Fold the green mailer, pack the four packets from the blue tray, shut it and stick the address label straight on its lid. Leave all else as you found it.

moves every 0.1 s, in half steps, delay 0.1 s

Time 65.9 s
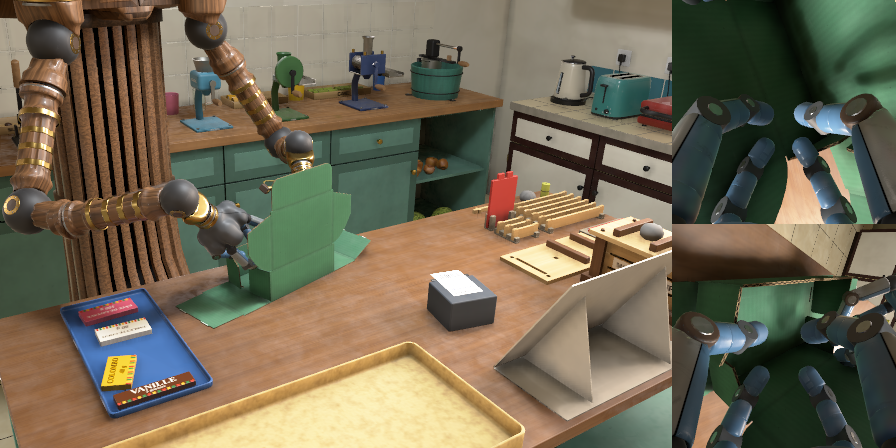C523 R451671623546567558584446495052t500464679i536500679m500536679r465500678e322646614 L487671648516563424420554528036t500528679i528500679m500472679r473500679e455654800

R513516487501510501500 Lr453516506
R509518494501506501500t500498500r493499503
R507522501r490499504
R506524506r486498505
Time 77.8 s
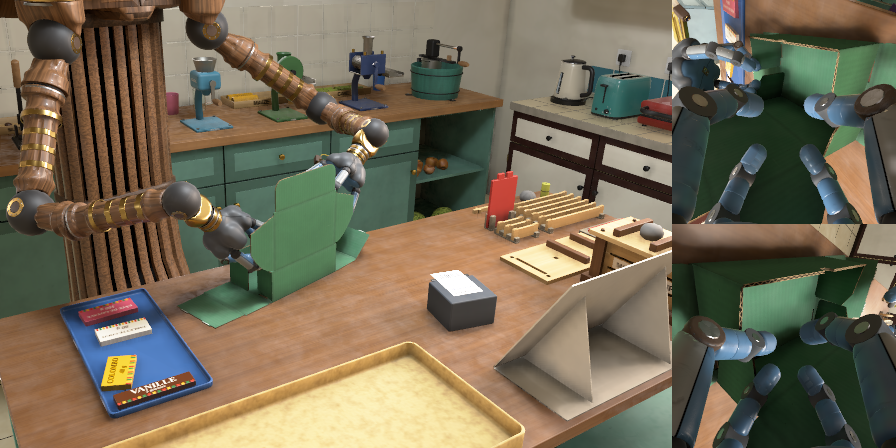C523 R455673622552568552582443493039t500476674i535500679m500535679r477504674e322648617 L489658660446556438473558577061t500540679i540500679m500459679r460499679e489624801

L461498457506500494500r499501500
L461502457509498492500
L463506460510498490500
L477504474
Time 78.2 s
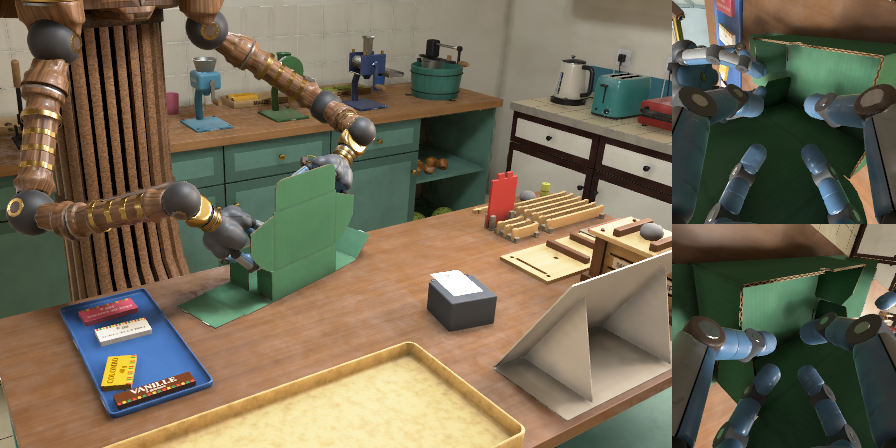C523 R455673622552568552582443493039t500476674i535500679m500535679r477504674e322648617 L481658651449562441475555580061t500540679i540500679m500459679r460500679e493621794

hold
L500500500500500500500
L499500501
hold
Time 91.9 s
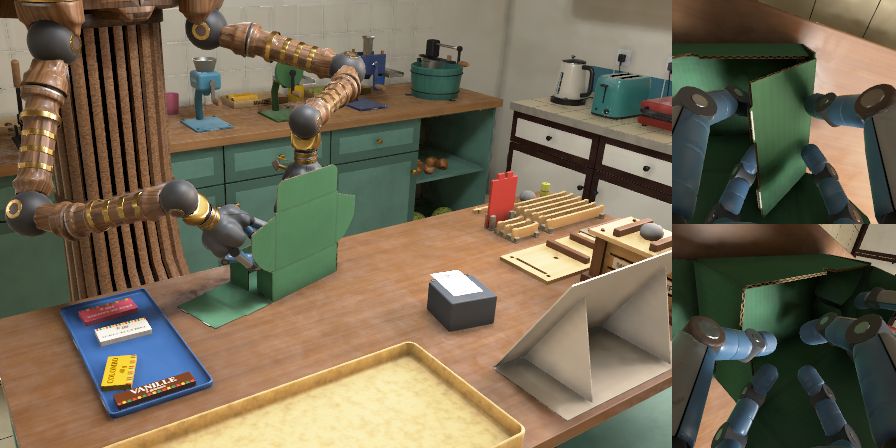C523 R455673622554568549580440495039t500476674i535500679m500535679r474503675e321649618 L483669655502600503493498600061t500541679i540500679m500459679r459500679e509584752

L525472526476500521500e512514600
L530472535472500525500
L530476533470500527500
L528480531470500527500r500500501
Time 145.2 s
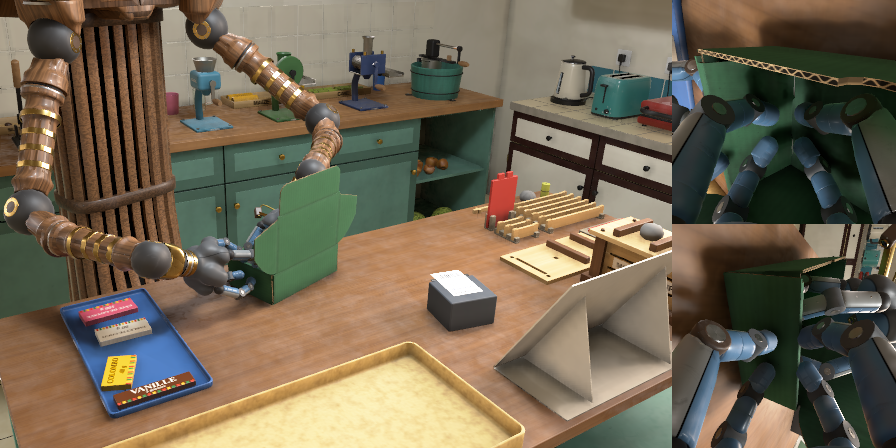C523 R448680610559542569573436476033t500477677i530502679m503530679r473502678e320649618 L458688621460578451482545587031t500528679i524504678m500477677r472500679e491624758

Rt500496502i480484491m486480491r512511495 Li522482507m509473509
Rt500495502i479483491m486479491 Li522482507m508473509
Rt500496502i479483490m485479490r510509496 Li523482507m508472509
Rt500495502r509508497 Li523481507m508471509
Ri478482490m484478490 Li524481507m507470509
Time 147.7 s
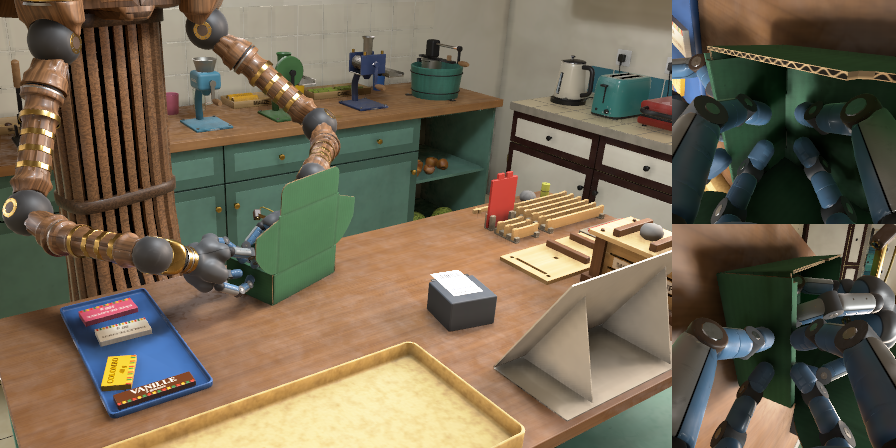C523 R448678609557544569575437478033t500473678i524498677m497526678r472500679e320648617 L456687619457573447477549584039t500528679i529499679m498469680r472500679e488628760

Ri492495496 Lm511490503
Ri492495496m496491495r510512496 Li515496506m511490503
Rt500504499i493495497m496491496 Lm512491503
Rt500503499i493496497r510512497
R513510524 L479506490i515495505m513492503e501494482
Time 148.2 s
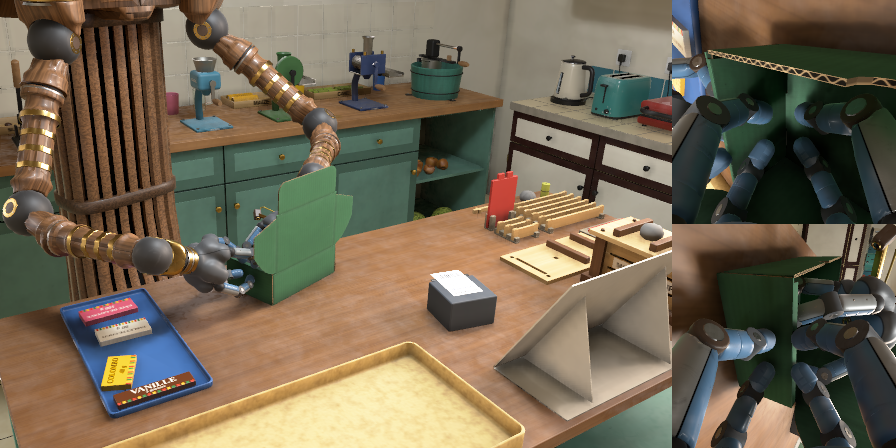C523 R448678609557544569574437478032t500475678i525498678m498526678r472500679e320648617 L457687619457573447477548585038t500528679i529500680m498470680r472500679e489628760

R513512524t500502500i494496498m496491497r510511497 L479508490
R513514524t500501500m496492497 L479512490m513492502
R513518524t500499500i494496498m496492497 L477514491m513492502
R514520525m496492497 L477516491i514494504m513492502
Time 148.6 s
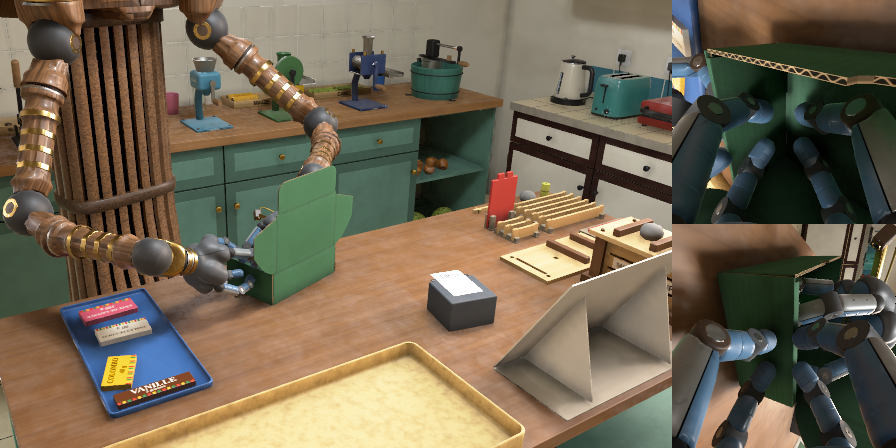C523 R448678609558543569574437478031t500476678i526499678m499527678r473501679e320648617 L457688618457573446477549584037t500528679i529501680m499471680r472500679e489627760

R513522527t500498500i494496497r508510497 L477516491i514494504
R513524527t500497501r506510498 L477516491m512492503
R513526527 L480516491i514493505
R513526527i492494498r504508499 L480514491
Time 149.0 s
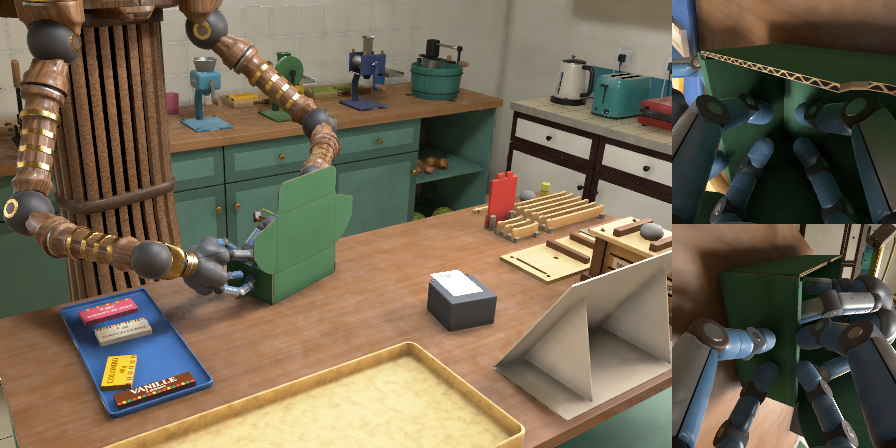C523 R448679609559542569573436477035t500473678i529501678m503528679r476503677e320649618 L456689619457572446477549584036t500528679i529500679m501472678r472500679e488628760

R513526527i491493498m491490497 L482512493i513494505
Ri490492498r502506500 Lm509491504
Ri489491497m490489496r501505500
Rm489489496r500504501
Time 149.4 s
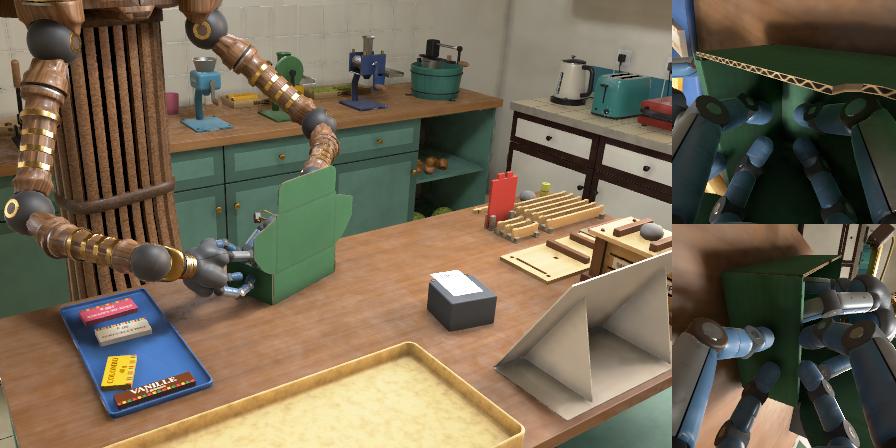C523 R448679609559541570573435477037t500473679i530503679m503530679r477504677e320649618 L457689619457572446477549584034t500527678i529500679m502473679r473500679e488628760

Ri489490496m488488495r499503501 Li512494504m508491503
Ri488490496r498503501 Lm507490503
Ri488489496m487488495r497502501 L482510493
R511524525r497502502 L483510494t500502501m506490503
R511526523i488488496m487488495r496501503 L484510496i511495504r499500499
Rm487487495 L486508497m505491504
R511528523i487488496r495500503 Lt500503502i511496504
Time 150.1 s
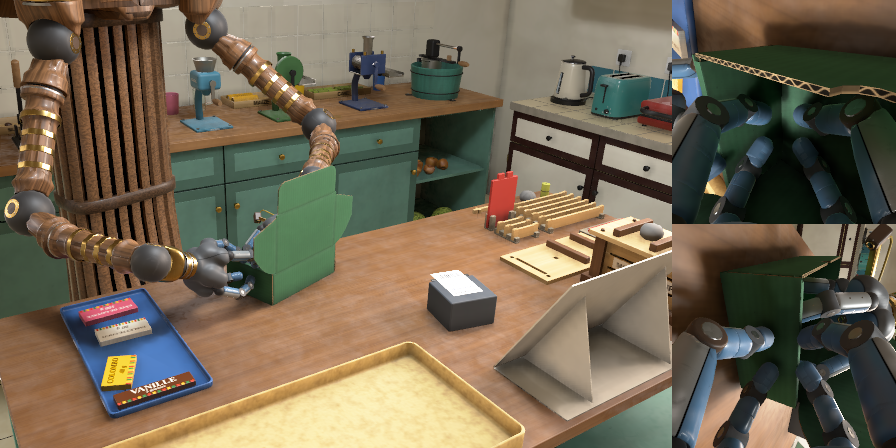C523 R448679609559541570572435477037t500472679i529502679m502529679r475503677e320649618 L456690619457572446477549584035t500526678i529499679m502472679r473500679e488628760

R510528521i487487496m486487495r495500504 L489508497r500500501
Rr494499504 L490506499t500504502i510498504m504492503
R508530520m486487495r493498505 Lt500505502
Ri487486495m485486494 Lm503493503
Ri486486495r492497505 Lt500506502i509499503r499501500
Ri486485495r491497505 Li509500503m502493502
Ri486485494r490496504 L490506499t500507502
Rm484485494r489495505 Li509501503
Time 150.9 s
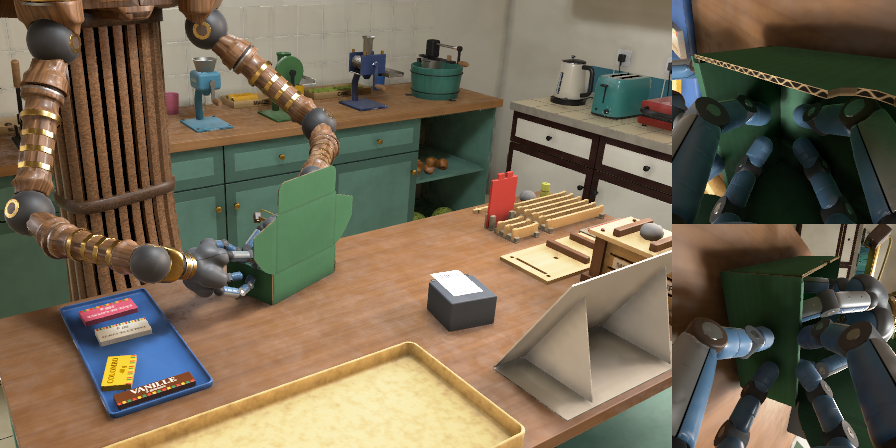C523 R448679609559540570572435477037t500472679i529502680m502529679r476503678e321649618 L456690619457573447478549584035t500526678i529498680m502471679r473500679e488628760

R508528520i486484493m484485493 L490504499t500507503m501494503r499501501
R507526518r490496504
R507524518i486484494r490497504 Li507500502m501494502
R507522516m485485493 L493504499m501494502r499501500
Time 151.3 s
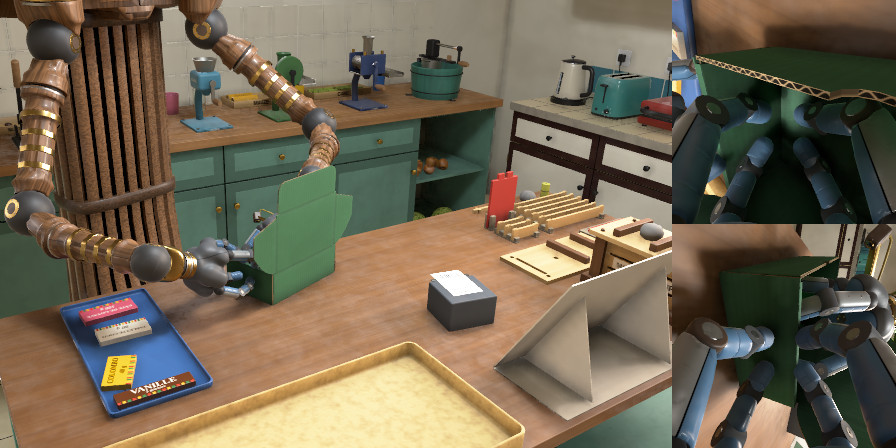C523 R448679609559540570572435477036t500472679i528501679m500528679r472499679e321649618 L456689619457573447478549585036t500527678i530500680m501471680r472500679e488628760

R507520516 L493502499t500507503i506500502
R506518514r494501502e504496496 Lm501495502
R504516516r496503502e503496494 L493502499i505499502m501495502r500501500
R506514514 Lr501500500
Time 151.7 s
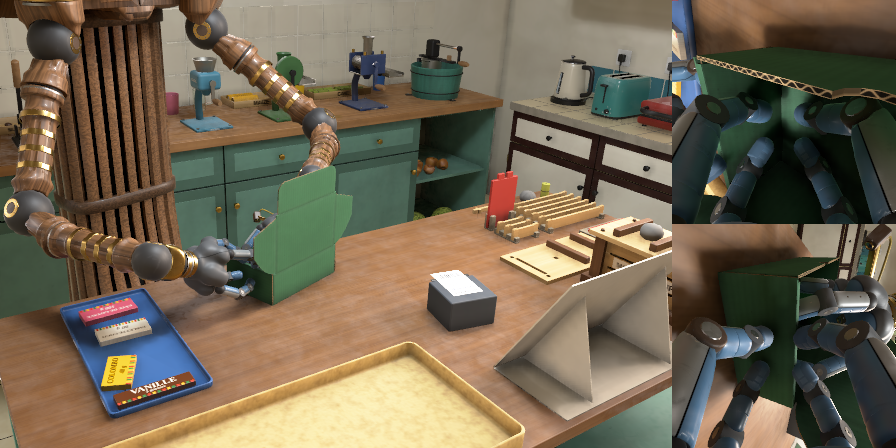C523 R448678609558541571573435478036t500471679i527500679m499527679r468496681e320648617 L456689619457573447478548585036t500528679i530501680m501472679r472500679e489628760

R504514513r499504501 Li504499502m501495502
Ri489486494m488488494r500505501
Rt500502500i490487494r501506500 Li503499501m500495501
Rr502507499
Ri491488494m489489494r503508499 Li503498501
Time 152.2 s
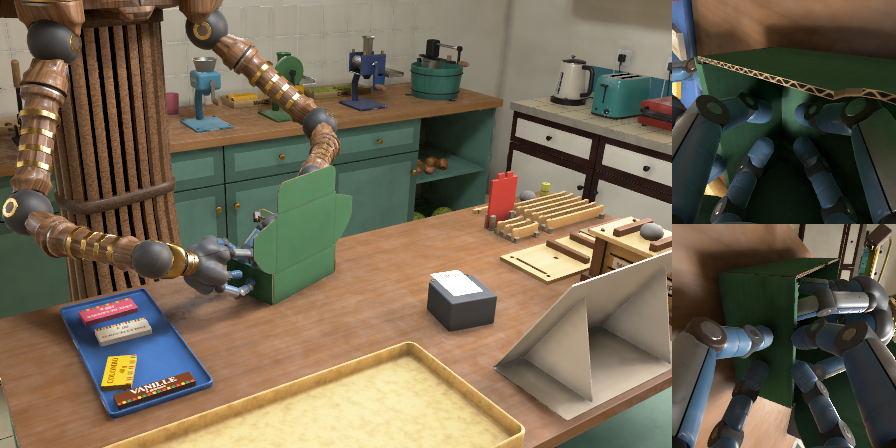C523 R448678609557542570573436478035t500471679i526499679m498526679r467496681e320648617 L456689619457573447478548585037t500528679i529501680m500472679r473500679e489628760

R504512513t500502500r504508498 L494502500m501496502
R503508511i492488494m490489494r505508498 Li503498501
R501504510i492488495r505508498 L494500500
R500500508t500503499r506507498 Li502498501
R499496507i493490496m492491495r506507498 L494500500
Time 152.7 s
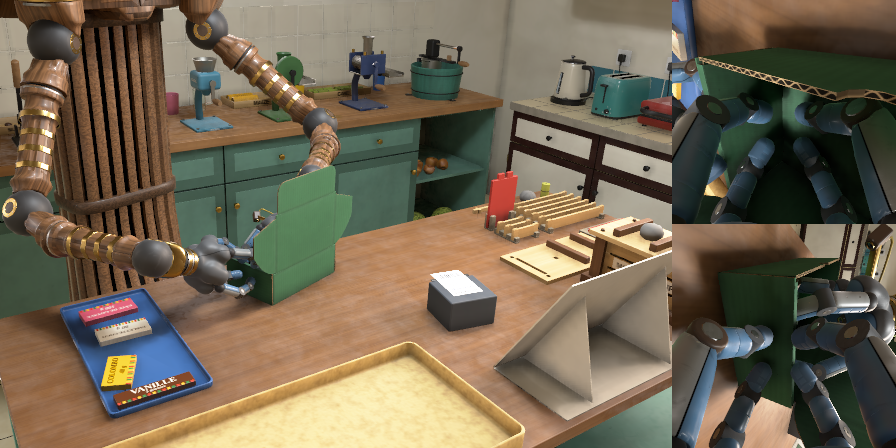C523 R448678609557542570574436479035t500471680i526497678m497526678r469499680e320647616 L456689619457573448478548585037t500529679i529501679m500472679r473500679e489628760

R499494507i494491497r507507498 L494498500t500505502i502498500m502496501
R499492504
R499490504m495493497r507506498 Lt500504502
R499490504i496494498m496494497 Li501498501
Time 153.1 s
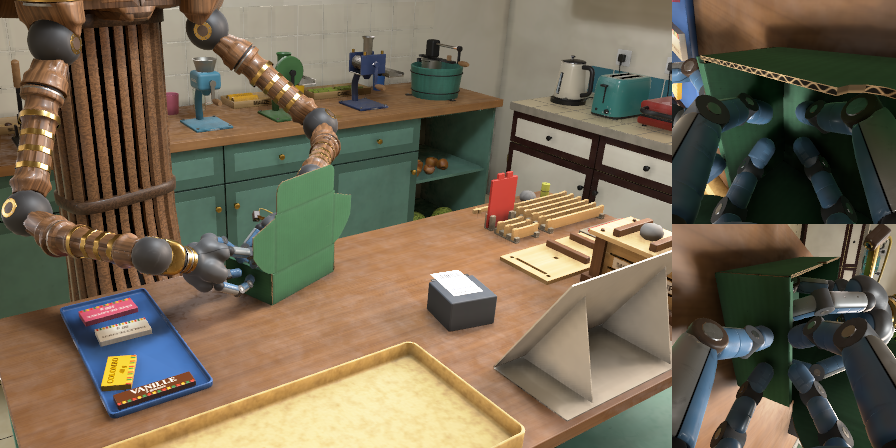C523 R448677609557543570574437479033t500472679i525494677m496524678r470500680e319647616 L456689619457573448478548585038t500530680i529500679m500472679r473500679e489628760

Rt500503499i497495498m497495497r507505498 Lt500503502m502497502
Rt500503498i497499498m497496497 Lt500503501
Ri497501498m498497497r507505497 Lt500502501i500499500
Ri498502498m499497497 Lt500502500
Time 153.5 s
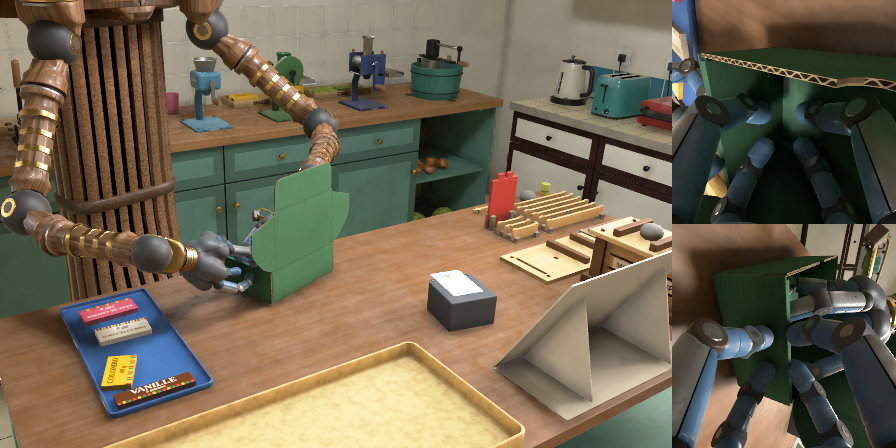C523 R447676609557543570574437479032t500472679i525492678m496524678r472501679e319647616 L455688619457573447478548585038t500529680i529499680m500472679r473500679e489628760

Ri499503499m500498498 Li499500500
Rt500498501i504506502m504505502r503502499 Lm502497501
R501500507t500493501i509506502m505511503r496501499 L499500501
R501502507t500493501i509504502m504510503r494500500 Lt500501501
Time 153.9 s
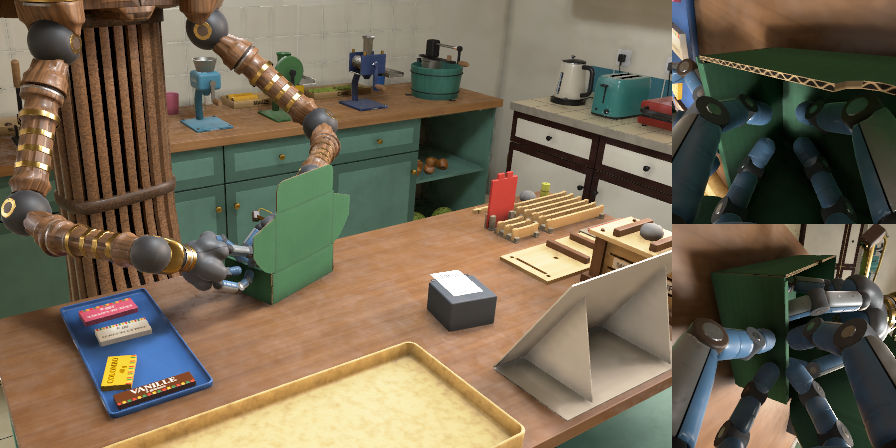C523 R447676609557542570574436478031t500473678i525497677m497524676r476504677e319647616 L455689619457573447478548585038t500530679i528499679m499472679r473500679e489628760

Rr493499501 L500500503t500500501m503497501
Rr493498502 L501498504t500499500i499501500
R499498501r494498502 L503496508
R494492497r495498502 L507492513t500499499m502498500
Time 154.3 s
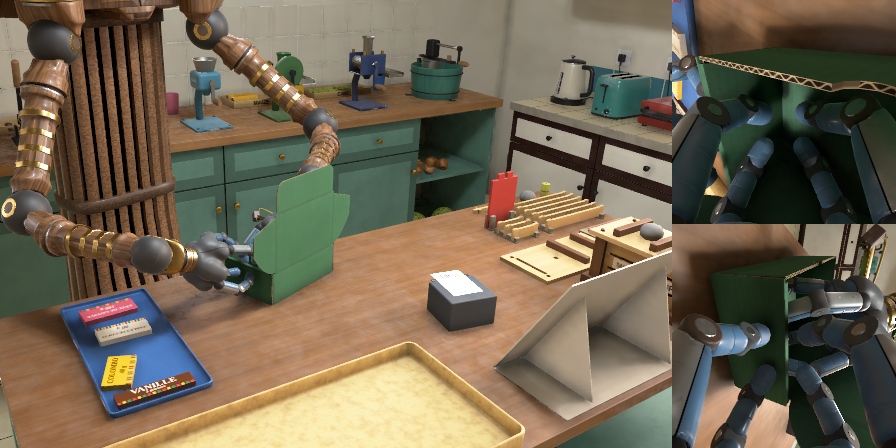C523 R448676609557542570574436478045t500468679i532500679m500532679r470503677e319647617 L456689619457573448478548585038t500529680i528499680m501471679r473500679e489628760

R492486491r498498501 L513486518i500500499m500500499
R490480490r500498500 L517478523m498502499e511488517
R492484494r501499500 L514482520
R496492499
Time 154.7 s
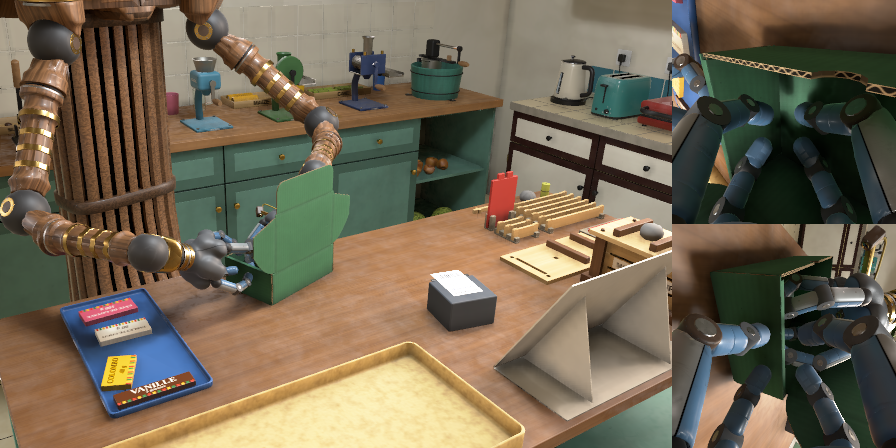C523 R446673608557542571574436479045t500467679i533500679m500532679r466500679e319647616 L458686622457573447478548585038t500528679i527500679m502470679r473500679e490627764

L499498504m499501500
hold
hold
hold
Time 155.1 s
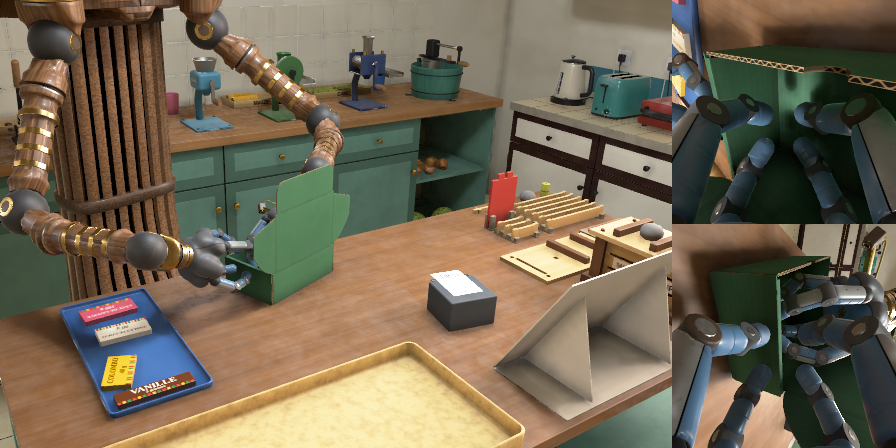C523 R446673607557542571574436479045t500467679i533500679m500532679r467500679e318646615 L459685624457573447478548585036t500528679i528500679m500472679r473500679e491626765

R499498501
R497498500 L500498503
hold
R496498501 L499498504
hold
L500498503
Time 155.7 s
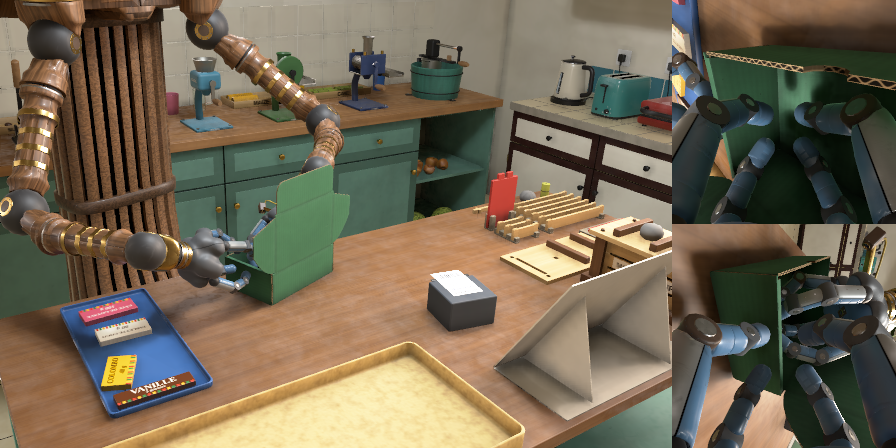C523 R445672607557542571574436479045t500467679i533500679m500532679r467500679e318646615 L459685624457573447478548585036t500528679i528500679m500472679r473500679e491626765

R496492499499500501500t500496500i504500500m500504500r497500500 L506492509
R476464484493504507500t500491500i509500500m500510500r491500500 L523466531
R456440470487506516500t500486500i514500500m500515500r486500500e463470469 L538440555e521476550
R451444473482508521500t500484500i517500500m500517500r483500500 L542424565e524468558
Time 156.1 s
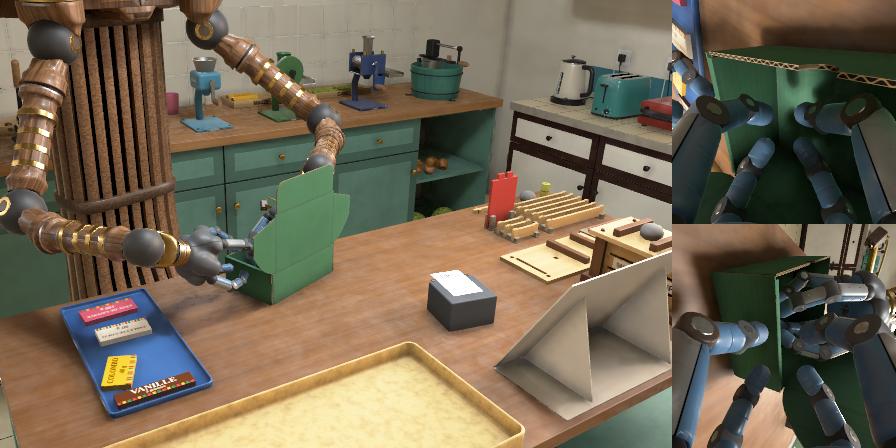C523 R442668604557547568576438479057t500461679i538500679m500538679r462500679e313644613 L463680628457573447478548585036t500528679i528500679m500472679r473500679e493624772

R456462481477508525500t500483500i518500500m500518500r482500500 L538424567501498504500e520470557
R462474484479508527500t500484500i517500500m500517500r483500500 L537432565506490511500e514476557
R463482483479508527500 L534440562511484520500e508482554
R462488476477508525500 L528450557514480525500e503488545
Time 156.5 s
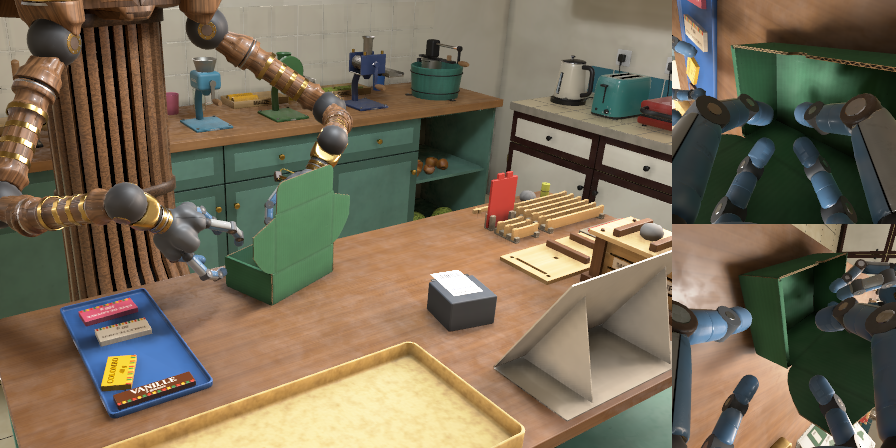C523 R433661599551565557584449482095t500442679i557500679m500557679r443500679e307638608 L470666641457573447473546585036t500528679i528500679m500472679r473500679e496619783

R459492467476508527500 L524460550513478527500e500494540
R455496460477508528500 L524464547513478527500
R452496455479508527500 L525464548514478528500
R449496452479510527500 L532462550514478528500
